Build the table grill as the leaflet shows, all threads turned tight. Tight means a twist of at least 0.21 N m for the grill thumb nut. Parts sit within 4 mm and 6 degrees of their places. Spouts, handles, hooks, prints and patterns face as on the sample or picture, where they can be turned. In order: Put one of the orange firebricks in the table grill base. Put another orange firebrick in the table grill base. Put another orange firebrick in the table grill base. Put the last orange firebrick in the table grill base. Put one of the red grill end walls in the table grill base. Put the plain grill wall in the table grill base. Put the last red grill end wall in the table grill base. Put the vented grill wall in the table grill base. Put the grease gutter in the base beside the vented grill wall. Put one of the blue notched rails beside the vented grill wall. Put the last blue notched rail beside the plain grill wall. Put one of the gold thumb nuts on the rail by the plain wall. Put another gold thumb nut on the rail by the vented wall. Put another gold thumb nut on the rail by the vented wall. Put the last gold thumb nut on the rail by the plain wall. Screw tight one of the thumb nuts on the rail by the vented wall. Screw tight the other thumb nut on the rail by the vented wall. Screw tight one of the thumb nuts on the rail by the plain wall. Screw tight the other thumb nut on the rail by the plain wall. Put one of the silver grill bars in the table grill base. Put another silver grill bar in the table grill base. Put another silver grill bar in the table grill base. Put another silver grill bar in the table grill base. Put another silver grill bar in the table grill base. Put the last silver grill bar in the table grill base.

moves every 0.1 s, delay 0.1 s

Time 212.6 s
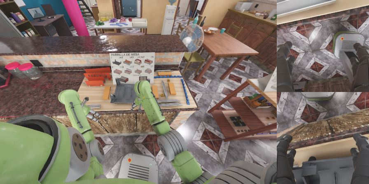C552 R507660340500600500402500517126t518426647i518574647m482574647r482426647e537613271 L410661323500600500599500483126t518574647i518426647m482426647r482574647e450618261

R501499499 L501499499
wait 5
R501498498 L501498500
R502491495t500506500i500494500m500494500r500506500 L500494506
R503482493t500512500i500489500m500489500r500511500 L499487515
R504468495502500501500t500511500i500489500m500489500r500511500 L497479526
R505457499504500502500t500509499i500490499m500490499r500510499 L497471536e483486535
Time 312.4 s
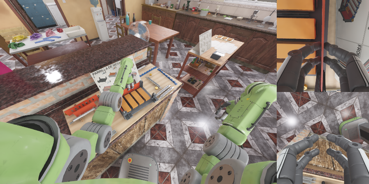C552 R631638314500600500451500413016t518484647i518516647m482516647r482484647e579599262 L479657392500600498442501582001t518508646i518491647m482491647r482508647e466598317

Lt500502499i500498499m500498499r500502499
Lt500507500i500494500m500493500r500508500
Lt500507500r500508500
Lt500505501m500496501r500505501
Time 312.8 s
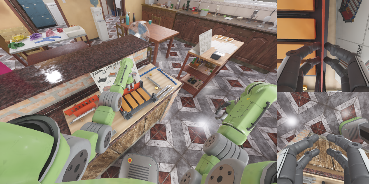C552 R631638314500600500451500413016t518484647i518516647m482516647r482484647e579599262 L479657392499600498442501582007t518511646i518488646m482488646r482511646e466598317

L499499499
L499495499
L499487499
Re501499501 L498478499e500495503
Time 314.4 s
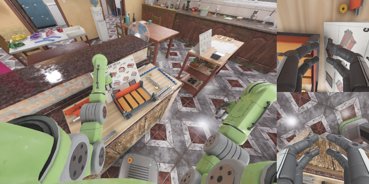C552 R632637314500600500451500413016t518484647i518516647m482516647r482484647e579599262 L440641373500600499439501579016t518516646i518484647m482484647r482516647e449598299

L451507474500498501500
L452507475
L453508475
L453508474500499500500
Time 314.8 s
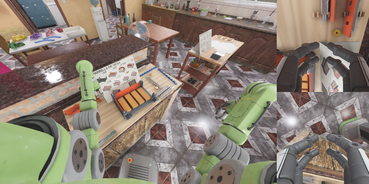C552 R632637314500600500451500413016t518484647i518516647m482516647r482484647e579599263 L420644362500600500438500578016t518516646i518484647m482484647r482516647e442602292

L453509473500498500500
L454511473
L455514473500499501500
L461517475500499501500
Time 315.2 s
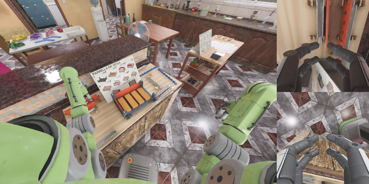C552 R632637314500600500451500413016t518484647i518516647m482516647r482484647e579599263 L401648352501600500436500577016t518516646i518484647m482484647r482516647e436606287

L468518479
L479515486
L488509492
L495504496
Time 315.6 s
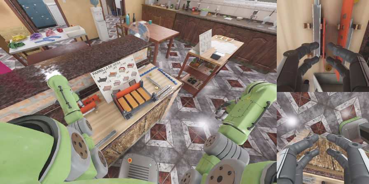C552 R632637314500600500451500413016t518484647i518516647m482516647r482484647e579599263 L388654344500600500435500576016t518516646i518484647m482484647r482516647e432611284

hold
hold
hold
L500499499500499500500
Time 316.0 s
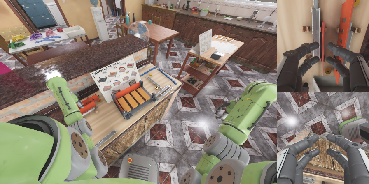C552 R632637314500600500451500413016t518484647i518516647m482516647r482484647e579599263 L386656343500600500436500576016t518516646i518484647m482484647r482516647e431612283

L500500499
L501505500
L502511501
L501516501
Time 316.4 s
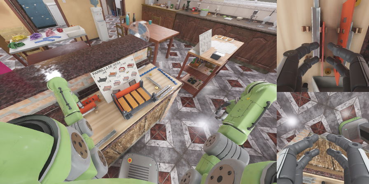C552 R632637314500600500451500413016t518484647i518516647m482516647r482484647e579599263 L386658343500600500435500576016t518516646i518484647m482484647r482516647e431613283

L500518500
L500516499
L500513498
L500508498
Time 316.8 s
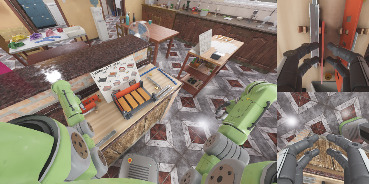C552 R632637314500600500451500413016t518484647i518516647m482516647r482484647e579599263 L386665343500600500435500576016t518516646i518484647m482484647r482516647e432616283

hold
hold
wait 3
L501500500
hold
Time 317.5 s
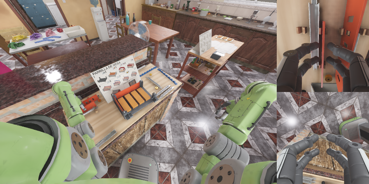C552 R632637314500600500451500413016t518484647i518516647m482516647r482484647e579599263 L386666343500600500435500576016t518516646i518484647m482484647r482516647e432617283

hold
hold
Lt500495500i500505500m500505500r500494500
hold
Lt500495500i500505500m500505500r500494500
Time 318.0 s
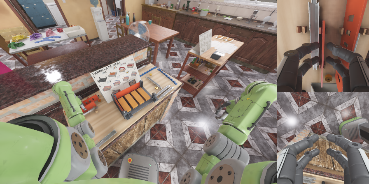C552 R632637314500600500451500413016t518484647i518516647m482516647r482484647e579599263 L386666343500600500435500576011t518514647i518486647m482486647r482514647e432617283

Lt500495500i500505500m500505500r500494499
Lt500495500i500505500m500505500r500494500
Lt500495500i500505500m500505500r500495500
Lt500496498i500508497m500508497r500493497
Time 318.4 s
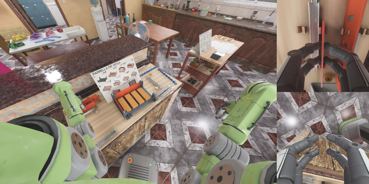C552 R632637314500600500451500413016t518484647i518516647m482516647r482484647e579599263 L386666343500600500435500576001t518508647i518491647m482491647r482508647e432617283

Lt500486492i500522487m500522487r500478487
Lt500477485i500534476m500534476r500466476
Lt500474484i500536474m500537474r500463473
Lt500475484m500536475
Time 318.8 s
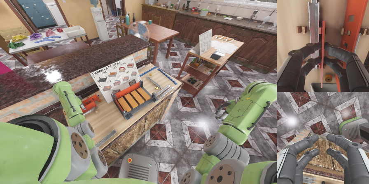C552 R632637314500600500451500413016t518484647i518516647m482516647r482484647e579599263 L386667343500600500435500576000t518506646i518493646m482493646r482506646e432617283

L501498499r500464474
L501497499
L500490499t500476485
L500482499
L501475499
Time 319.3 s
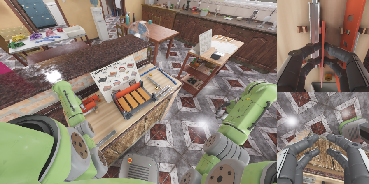C552 R632637314500600500451500413016t518484647i518516647m482516647r482484647e579599263 L386664343500600500435500576000t518506646i518493646m482493646r482506646e432617283

L504471499
L514466500502495500500
L526463502505489500500
L539464503508485501500
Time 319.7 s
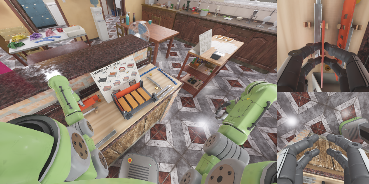C552 R632637314500600500451500413016t518484647i518516647m482516647r482484647e579599262 L390652344499600502431498573000t518506646i518493646m482493646r482506646e433611282

L547467504510483501500
L552471504511483499500
L553474505511483498500
L553479507509483498500
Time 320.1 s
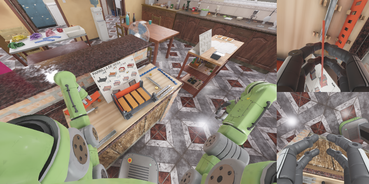C552 R632637314500600500451500413016t518484647i518516647m482516647r482484647e579599263 L409639346496599516416488554000t518506646i518493646m482493646r482506646e443607274

L554482510508482497500
L554486513506482496500
L555488514503483495500
L555491516501483494500
